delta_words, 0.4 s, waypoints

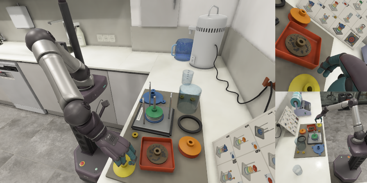R -79 489 279, 3 100 -1, 93 -3 -36, 56, tips 15 11 124, 24 82 125, 6 82 125, -10 40 66, -21 39 60. Base. Camera 567, -3 57 82, 100 5 0

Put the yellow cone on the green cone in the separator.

R left 1 down 20 tipaway 0 open 1t500500500i500501500m500500500r500500500l500500500 B500500500
